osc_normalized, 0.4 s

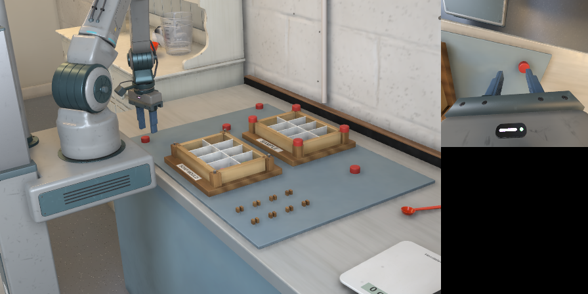R 343 310 65, 0 2 -100, -28 96 2, 46. Base. Camera -344 -1343 742, 46 80 -39, 85 -52 -5

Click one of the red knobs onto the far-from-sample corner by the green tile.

[-0.027, 0.116, -0.019, -0.025, 0.009, -0.133, 0.17, 0.000, 0.000, 0.000]
